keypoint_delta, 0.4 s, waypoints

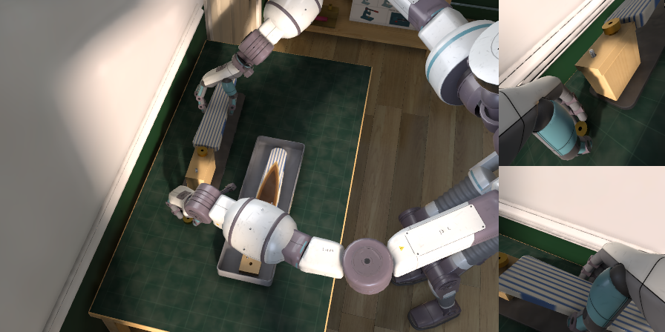R -131 1386 1214, -7 95 -31, -98 0 21, 63, tips 21 12 153, 30 96 154, 6 95 154. L -207 1476 862, 1 100 -1, 74 -1 -67, 31, tips 22 -32 153, 30 -82 154, 6 -84 154. Base. Camera 1503, -1 82 58, 100 2 0

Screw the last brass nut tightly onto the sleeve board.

R500501500485501503514501497t502536494i499478496m500488497 L499504501492500506508500492t500495500i500507500m500507500 B500500500
